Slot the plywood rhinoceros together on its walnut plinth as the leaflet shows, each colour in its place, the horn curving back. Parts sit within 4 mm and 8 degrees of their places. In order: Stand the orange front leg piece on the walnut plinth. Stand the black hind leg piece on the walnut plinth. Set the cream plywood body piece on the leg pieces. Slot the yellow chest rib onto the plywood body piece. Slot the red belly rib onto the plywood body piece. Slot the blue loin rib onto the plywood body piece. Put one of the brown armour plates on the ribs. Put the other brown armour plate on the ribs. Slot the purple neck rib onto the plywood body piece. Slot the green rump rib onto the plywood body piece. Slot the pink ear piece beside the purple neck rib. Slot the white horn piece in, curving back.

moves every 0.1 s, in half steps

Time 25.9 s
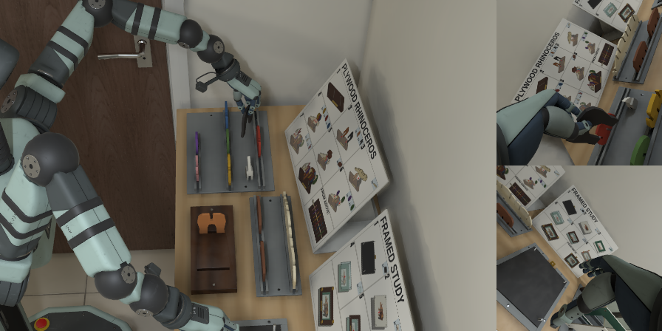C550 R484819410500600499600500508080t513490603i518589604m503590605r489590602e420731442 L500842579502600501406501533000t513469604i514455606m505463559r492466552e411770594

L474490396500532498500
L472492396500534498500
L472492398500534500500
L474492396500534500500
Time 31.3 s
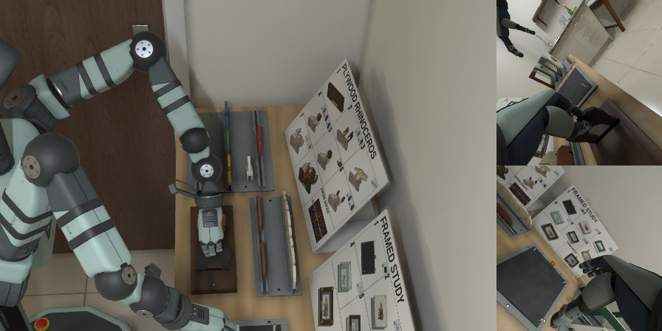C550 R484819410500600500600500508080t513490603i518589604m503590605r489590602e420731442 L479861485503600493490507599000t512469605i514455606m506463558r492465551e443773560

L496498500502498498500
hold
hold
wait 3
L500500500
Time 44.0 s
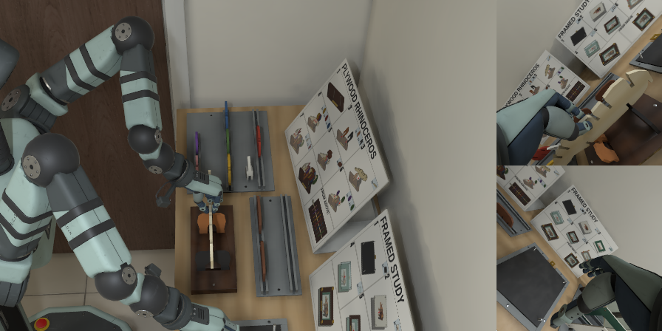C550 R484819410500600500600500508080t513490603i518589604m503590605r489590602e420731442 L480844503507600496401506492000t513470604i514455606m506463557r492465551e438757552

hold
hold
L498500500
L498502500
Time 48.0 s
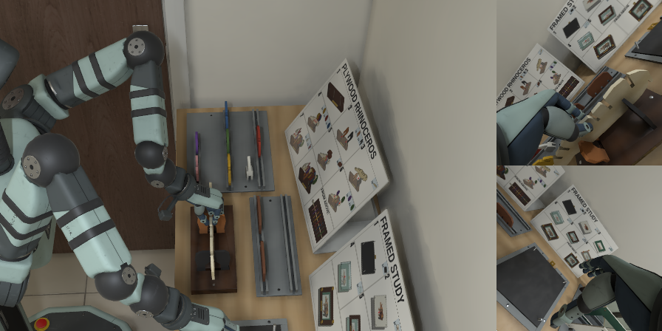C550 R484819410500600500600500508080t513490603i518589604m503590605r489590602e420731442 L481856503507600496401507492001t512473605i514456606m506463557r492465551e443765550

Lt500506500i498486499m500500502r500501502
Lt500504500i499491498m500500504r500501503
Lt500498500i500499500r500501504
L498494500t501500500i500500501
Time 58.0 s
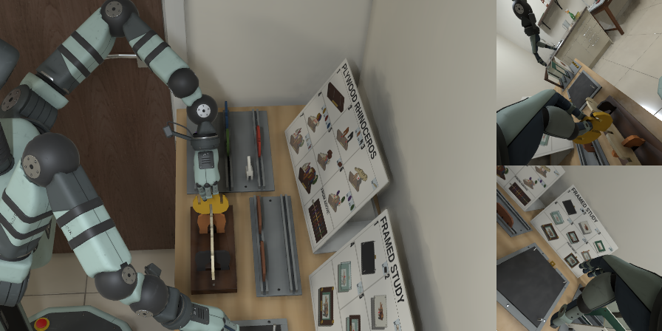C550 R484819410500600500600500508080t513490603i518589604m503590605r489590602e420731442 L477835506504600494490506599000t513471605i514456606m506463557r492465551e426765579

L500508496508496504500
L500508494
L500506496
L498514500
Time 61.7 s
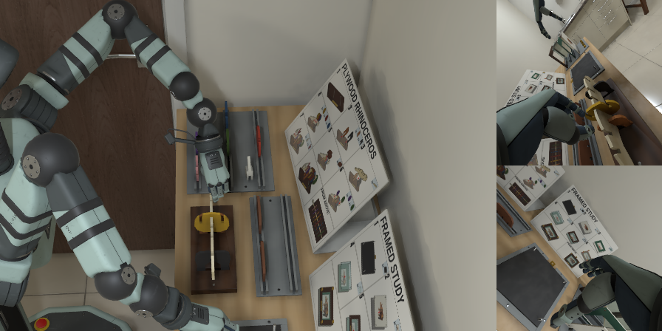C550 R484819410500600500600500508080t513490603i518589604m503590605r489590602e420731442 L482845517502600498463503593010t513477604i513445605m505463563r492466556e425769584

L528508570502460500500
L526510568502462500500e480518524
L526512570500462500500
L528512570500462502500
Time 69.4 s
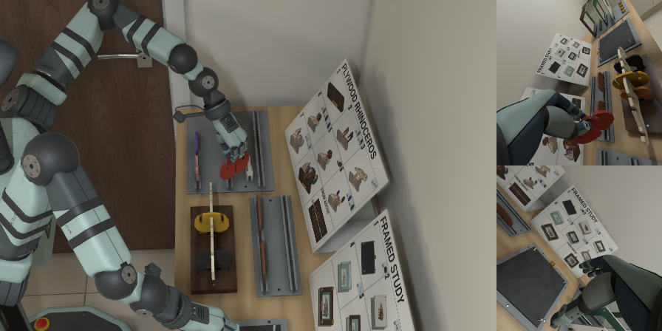C550 R484819410500600499600500508080t513490603i518589604m503590605r489590602e420731442 L491836534503600499433503574000t513470604i514455606m505463557r492465551e417769590

L470480426498536500500
L472480428500536498500
L470480428500536498500
L470482426498536500500
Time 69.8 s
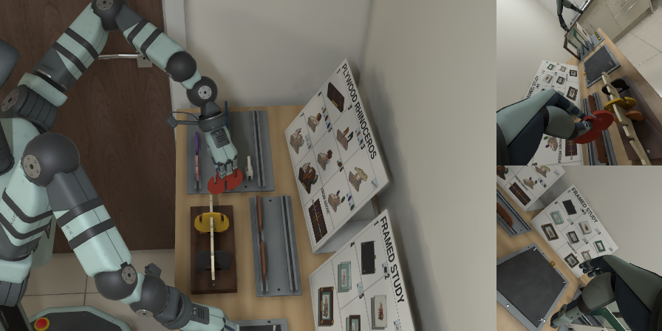C550 R484819410500600499600500508080t513490603i518589604m503590605r489590602e420731442 L485832518503600498455504589000t513470604i514455606m505463557r492465551e421765585

L470484426498536500500
L470490428500534498500
L472500432500534498500
L476510442498530500500e532508470
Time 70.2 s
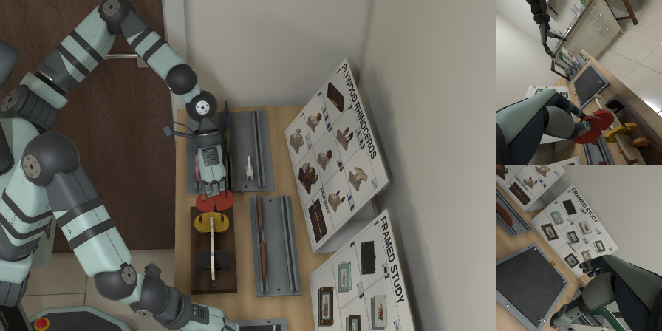C550 R484819410500600500600500508080t513490603i518589604m503590605r489590602e420731442 L479831503503600496480504598000t513470604i514455606m505463558r492465551e426762578

L482518458498524500500
L488520474498516500500t502494499i501505499
L492516488
L496510496
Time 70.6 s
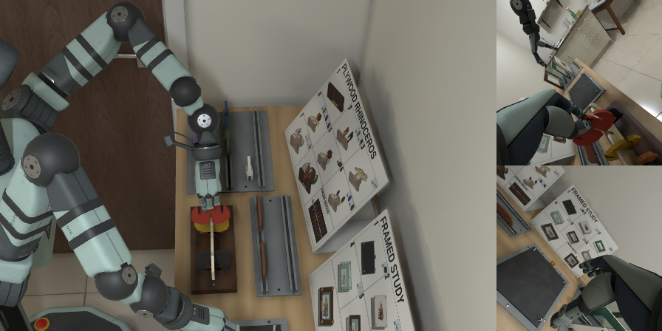C550 R485819410500600500600500508080t513490603i518589604m503590605r489590602e420731442 L478835498503600495489505599000t513469605i514454606m505463557r492465551e431764574

L498504500500500498500
hold
hold
hold
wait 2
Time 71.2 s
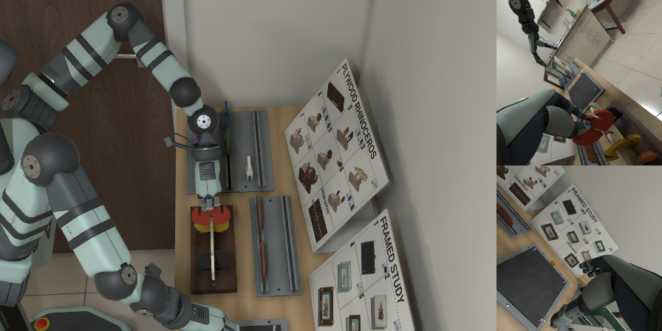C550 R484819410500600500600500508080t513490603i518589604m503590605r489590602e420731442 L478835498503600495489505599000t514469605i514455606m505463557r492465551e431765574

L498500502
hold
hold
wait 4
L498502500500504500500
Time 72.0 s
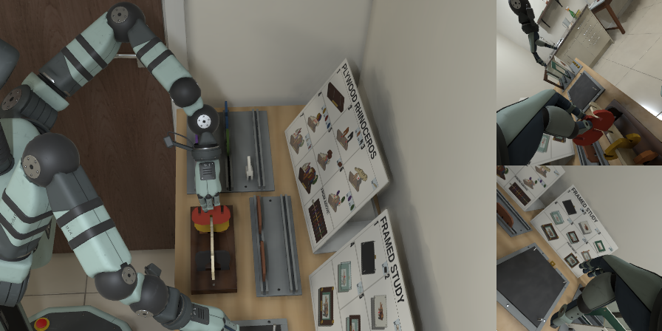C550 R484819410500600500600500508080t513490603i518589604m503590605r489590602e420731442 L478836499503600495489505599000t514469605i514455606m505463557r492465551e431765575

L498506500498508500500
L498508500498508500500
L498508500
L498514500
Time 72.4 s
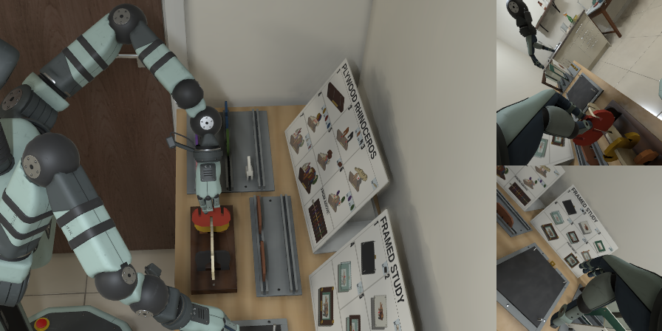C550 R485819410500600500600500508080t513490603i518589604m503590605r489590602e420731442 L478837499503600494494506600000t514469605i514455606m505463557r492465551e431766574

L496522500t500495498
L498532500
L498538500
L500542500
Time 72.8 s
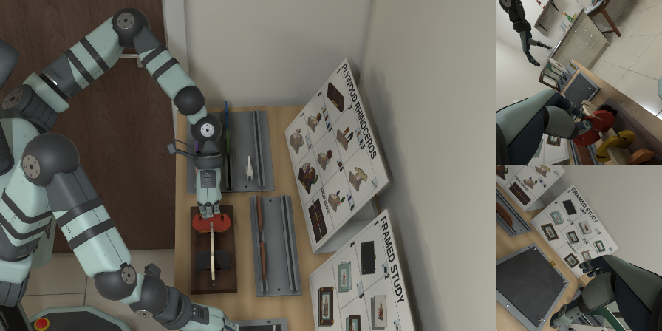C550 R484819410500600500600500508080t513490603i518589604m503590605r489590602e420731442 L478844499503600494494506600000t513469604i514455606m505463557r492465551e433769574

L498542500
L498538498
L498532500
L498522500
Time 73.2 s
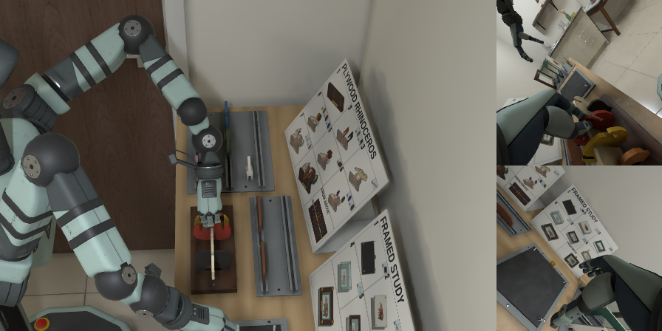C550 R484819410500600500600500508080t513490603i518589604m503590605r489590602e420731442 L478852499503600494494506600000t513469604i514455606m505463557r492465551e436773573

L498512500
hold
hold
hold
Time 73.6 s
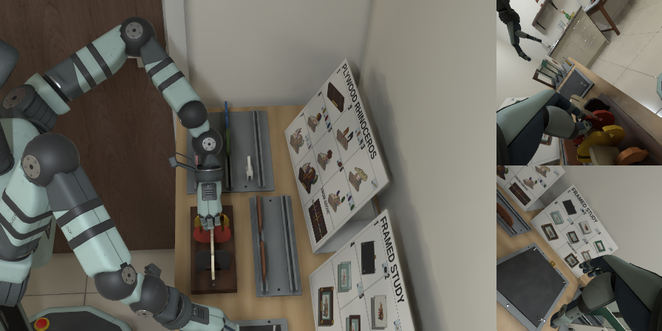C550 R484819410500600500600500508080t513490603i518589604m503590605r489590602e420731442 L478854499503600494494506600000t513469604i514455606m505463557r492465551e436774573

hold
hold
Lt500497499i500503499
L498498500t499500500i500499500
Lt500501500
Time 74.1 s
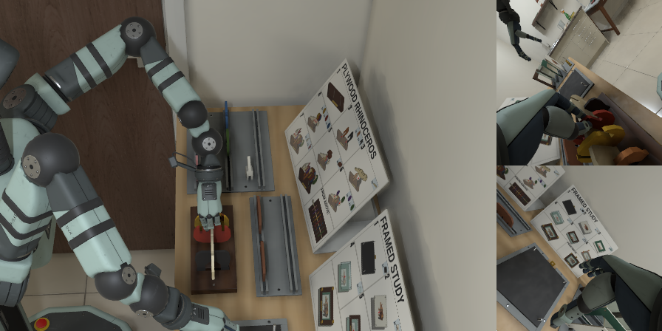C550 R484819410500600500600500508080t513490603i518589604m503590605r489590602e420731442 L478854499503600494494506600000t513470605i514454606m505463557r492465551e436774573

hold
Lt500501500i500499500
Lt500501500
Lt500505500i499495500
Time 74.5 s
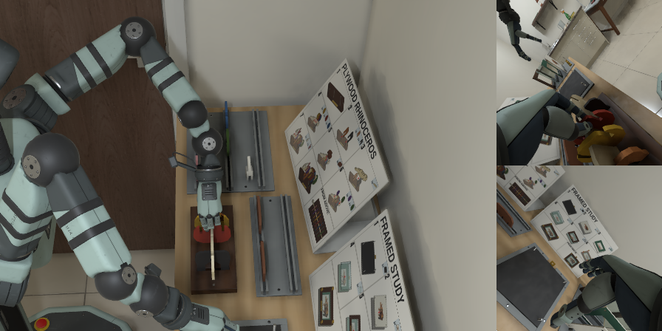C550 R484819410500600500600500508080t513490603i518589604m503590605r489590602e420731442 L478854499503600494494506600001t513471605i514452606m505463557r492465551e436773573

Lt500506500i499493500m500500502r500501502
Lt500504500i499495499r500501503
L498496500t500499500i500499499m500500502r500501503
L498492500t500501500i500498500m500500502
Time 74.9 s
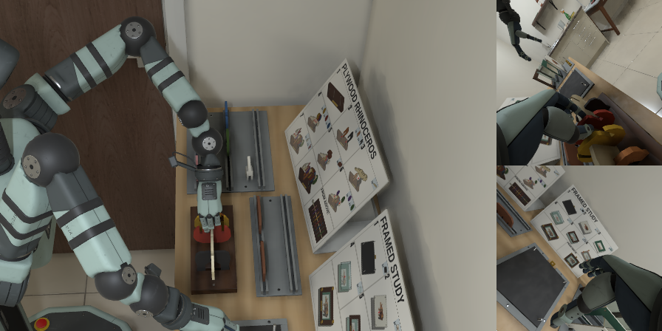C550 R484819410500600500600500508080t513490603i518589604m503590605r489590602e420731442 L478853499503600494494506600007t513475605i513448605m505463560r492466554e436773573

L498486500i500497500m500500502r500500501
L498474504500494500500m500500502
L498464510500490500500e484490516
L500464526502482500500m500500501
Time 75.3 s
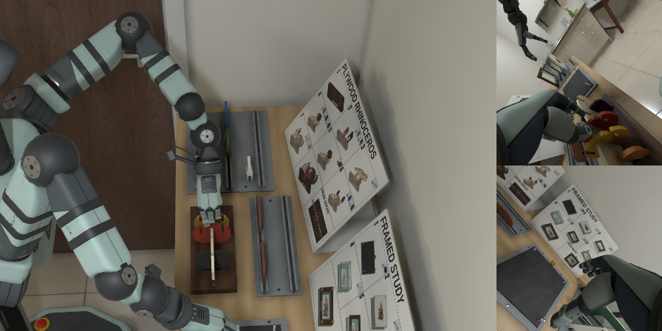C550 R484819410500600500600500508080t513490603i518589604m503590605r489590602e420731442 L478848500503600494489506599010t513477605i513445605m505463562r492466555e434771575

L502470546502474500500
L502482568500468500500
L504494582500466500500
L506502590502464502500
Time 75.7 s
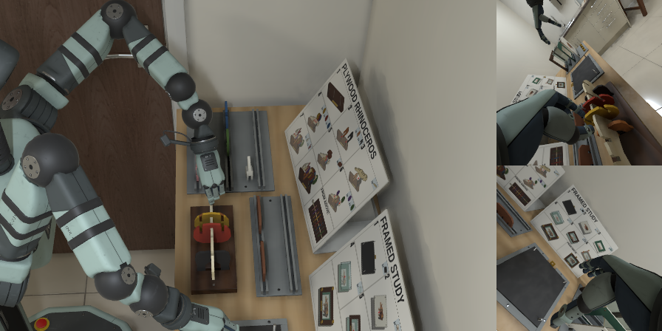C550 R484819410500600500600500508080t513490603i518589604m503590605r489590602e420731442 L479845516504600496465505594010t513477605i513445605m505463562r492466555e424770584

L506506590502464502500
L506510588500464502500e454522544
L506512588500464502500e454524540
L506512588502464502500e456522534
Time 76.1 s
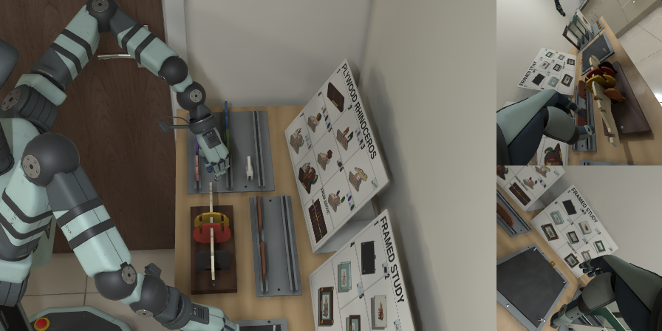C550 R484819410500600500600500508080t513490603i518589604m503590605r489590602e420731442 L480847535503600497441504581010t513477605i513445605m505463562r492466555e413774594

L506510588502464500500
L506510590502462502500
L506510588502464502500
L506512586502464502500
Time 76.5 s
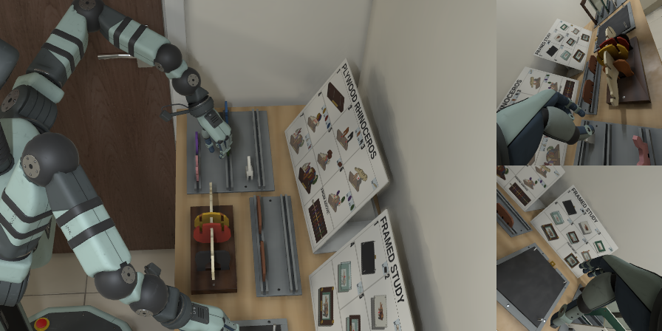C550 R484819410500600499600500508080t513490603i518589604m503590605r489590602e420731442 L482850555503600499422503562010t513477605i513445605m505463562r492466555e404778600

L506512588502464502500
L506510588500464500500
L506510590500462500500
L506510588500462502500
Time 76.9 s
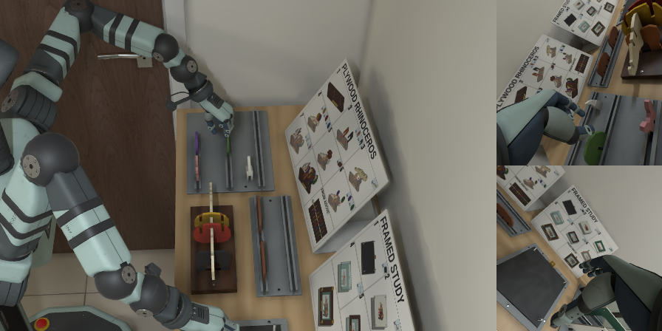C550 R484819410500600499600500508080t513490603i518589604m503590605r489590602e420731442 L483853574502600499408502538010t513477605i513445605m505463562r492466555e397782603

L508512588500464502500
L506512586500464502500
L506512588502464502500
L506510584502466500500
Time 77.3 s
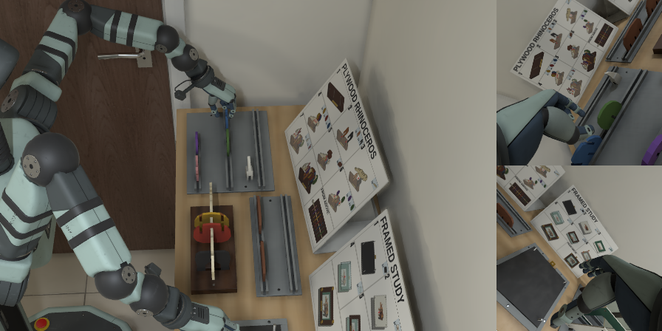C550 R484819410500600499600500508080t513490603i518589604m503590605r489590602e420731442 L485856593501600500401501513010t513477605i513445605m505463562r492466555e395784604

L504510578500466500500
L502512564500472502500
L502512548502480502500
L502510526502488500500
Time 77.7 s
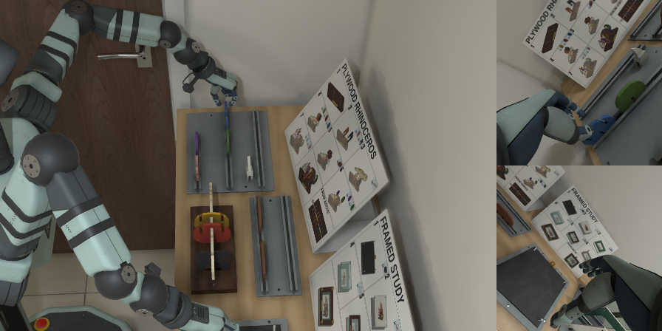C550 R484819410500600499600500508080t513490603i518589604m503590605r489590602e420731442 L485859606499600500400499494010t513477605i513445605m505463562r492466555e396785604

L500506510
hold
hold
L498498498
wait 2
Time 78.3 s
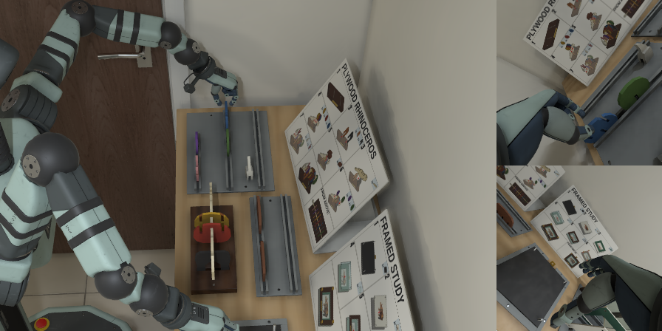C550 R484819410500600499600500508080t513490603i518589604m503590605r489590602e420731442 L486860607500600500400500493010t513477605i513445605m505463562r492466555e396785604

hold
L498496496
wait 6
L498500496
L498506496
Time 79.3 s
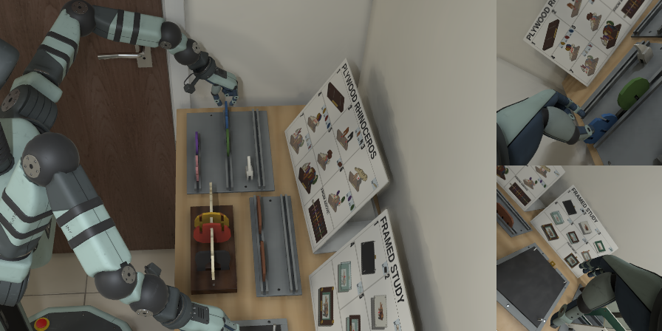C550 R484819410500600499600500508080t513490603i518589604m503590605r489590602e420731442 L486860607500600500400500493010t513477605i513445605m505463562r492466555e396785604

L500514498
L500520498
L500524498
L498524498
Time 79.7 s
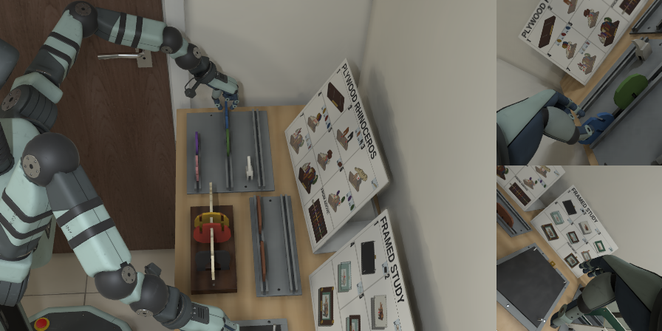C550 R484819410500600499600500508080t513490603i518589604m503590605r489590602e420731442 L486864607500600500400500493010t513477605i513445605m505463562r492466555e398786603

L498518498e506512500
L498512498
hold
hold
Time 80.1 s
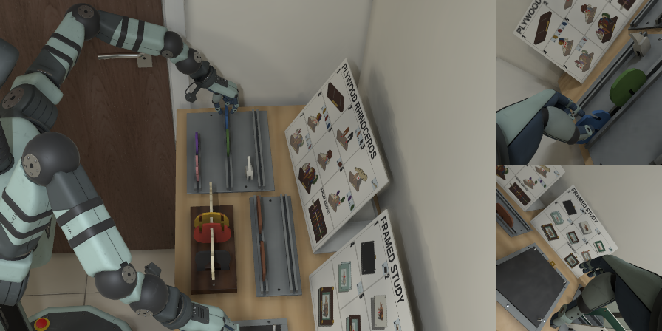C550 R484819410500600499600500508080t513490603i518589604m503590605r489590602e420731442 L486867607500600500400500493010t513477605i513445605m505463562r492466555e398788603

hold
Lt500496500i500503500
Lt500495500i500505500
Lt500495500i500505500
Lt500495500i500505500
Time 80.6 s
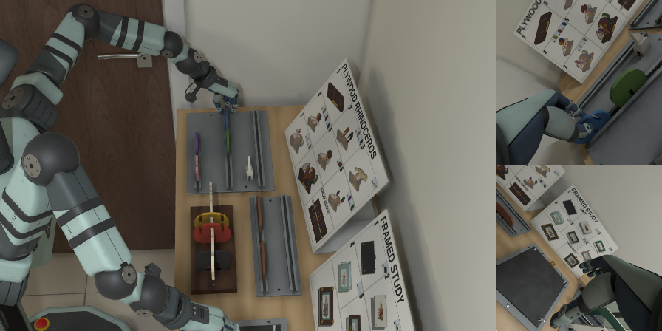C550 R484819410500600499600500508080t513490603i518589604m503590605r489590602e420731442 L486867607500600500400500493004t513473605i513449605m505463562r492466555e398788603

Lt500495500i501505500
Lt500495500i501505500
Lt500495500i501506500
Lt500497499i500504499
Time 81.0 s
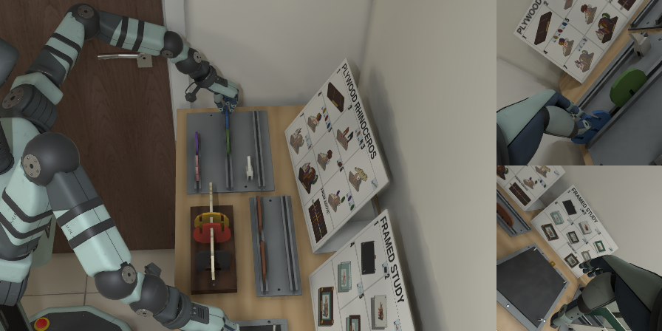C550 R484819410500600499600500508080t513490603i518589604m503590605r489590602e420731442 L486867607500600500400500493000t513469605i514453606m505463562r492466555e398788603

Lt500496498i500505498m500500498r500500498
Lm500500497
Li501503498r500500498
Lm500500497r500500498
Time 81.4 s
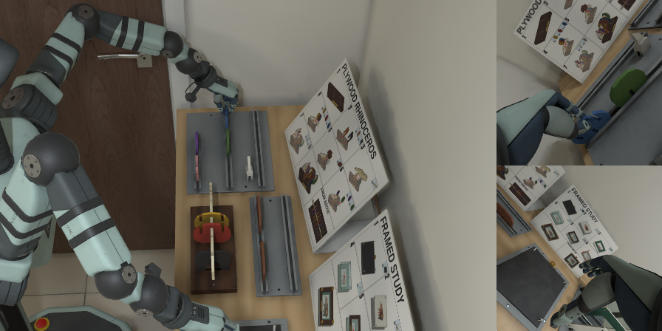C550 R484819410500600499600500508080t513490603i518589604m503590605r489590602e420731442 L486867607500600500400500493000t513469604i514454605m505463560r492466553e398788603

L496494498
L496490498
L498480498
L498468498
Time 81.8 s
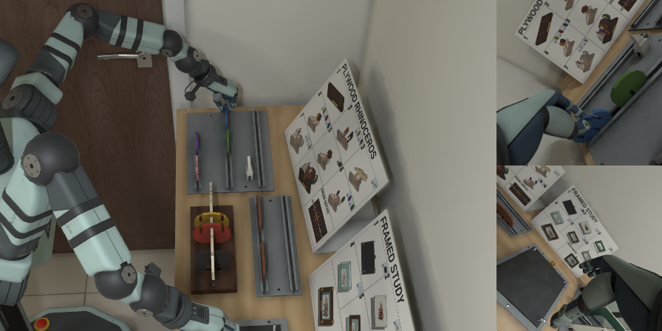C550 R484819410500600499600500508080t513490603i518589604m503590605r489590602e420731442 L486865607500600500400500493000t513468604i514453605m505463558r492466552e397787603

L498454492500504500500
L496442484500508500500
L496438468500516498500
L494436450500524498500
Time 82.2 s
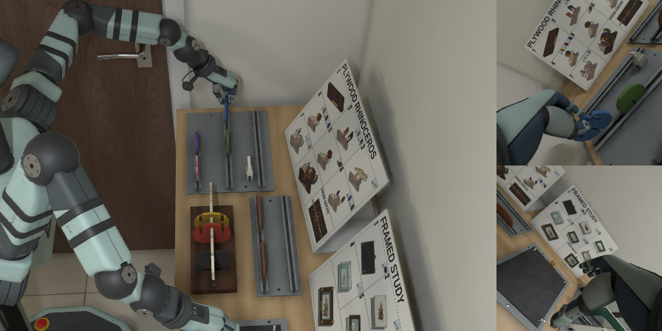C550 R484819410500600499600500508080t513490603i518589604m503590605r489590602e420731442 L486855603501600500400501500000t512468604i514453605m505463558r492466552e395785604

L492440432500530500500
L492452418500534500500
L492464410500536500500
L490474404500536498500
